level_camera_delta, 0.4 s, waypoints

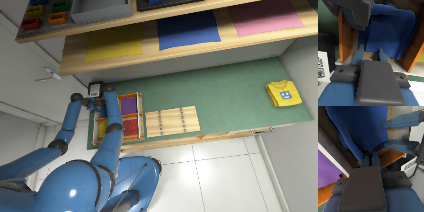R -508 1012 469, -40 91 1, -91 -40 -1, 11. L -574 1018 425, 25 97 6, 11 3 -99, 40. Base. Camera 1044, -10 92 38, 99 11 0

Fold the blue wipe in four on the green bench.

R500500500500500500495 L501501493500500500470 B500500500
